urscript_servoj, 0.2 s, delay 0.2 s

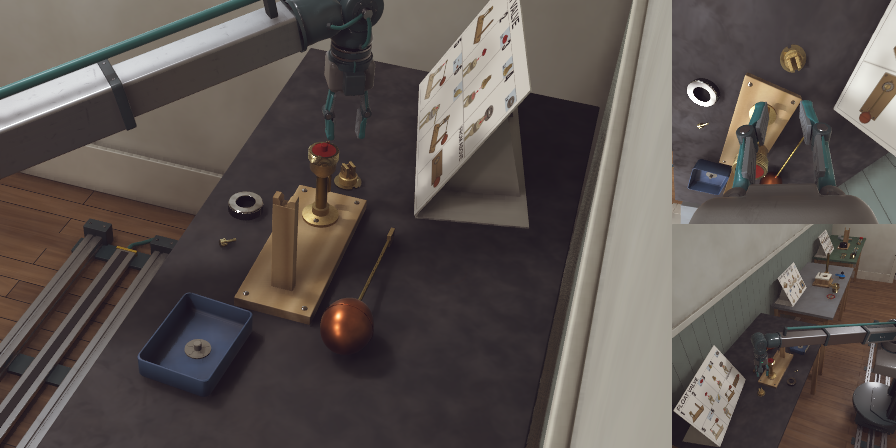R joints -43 102 249 251 0 -102 -75, 738 638 135, 0 0 -100, 89 46 0, 37. Torso joints 488. Camera 1102 -753 1092, -20 75 -63, 95 30 5
servoj([-0.7490, 1.7848, 0.249, 0.251, -0.0028, -1.7858, -1.3032])
rq_move(157)
set_torso([0.488])

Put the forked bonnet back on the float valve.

servoj([-0.7728, 1.7258, 0.257, 0.258, 0.0037, -1.7238, -1.5502])
